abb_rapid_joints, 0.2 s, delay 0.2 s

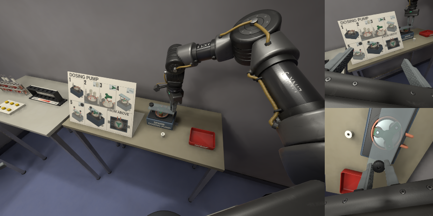R joints 111 16 -128 84 -60 23 -112, 593 -195 990, 0 0 -100, 100 0 0, 25. L joints 12 101 -58 106 33 40 -119, 446 467 1084, 63 -76 -15, -76 -56 -34, 110. Torso joints 767. Head -14 44. Camera 129 -21 1467, 70 -17 -70, -24 -97 0
T_ROB_R: MoveAbsJ [110.6,15.9,-127.7,84.4,-60.4,22.7,-112.1], vmax, fine, tool0;
T_ROB_R: g_MoveTo 24.7;
T_ROB_L: MoveAbsJ [12.4,100.7,-57.6,106.3,33.2,40.4,-119.1], vmax, fine, tool0;
T_ROB_L: g_MoveTo 110.0;
Set_torso [767.3];
Set_head [-13.9,44.1];

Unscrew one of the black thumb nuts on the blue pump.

T_ROB_R: MoveAbsJ [112.4,14.5,-131.8,85.2,-56.1,24.2,-157.1], vmax, fine, tool0;
T_ROB_R: g_MoveTo 12.6;
T_ROB_L: MoveAbsJ [12.4,100.5,-57.5,106.1,33.1,40.5,-119.1], vmax, fine, tool0;
